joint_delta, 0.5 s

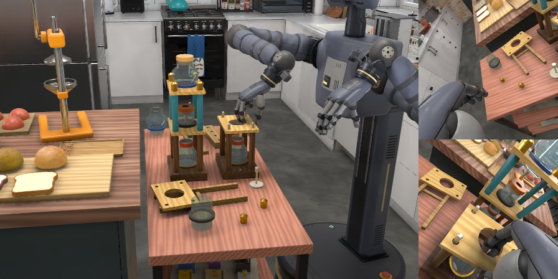R joints 102 5 -95 106 -116 96 -68, 476 69 171, 4 2 -100, 98 -21 3, 21, tips 15 29 124, 24 64 126, 6 65 125, -10 43 56, -22 42 51. L joints -4 70 47 131 81 -102 26, 367 410 257, 0 0 -100, -100 0 0, 96, tips 15 12 123, 21 -106 124, 4 -106 125, -13 -107 122, -28 -104 102. Torso joints 589. Base. Camera 1113 1462 699, -31 -88 -36, -94 33 0

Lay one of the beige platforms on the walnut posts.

R536505536489541519472514t500494500i500509500m500506500r500499504l500498504 B500500500
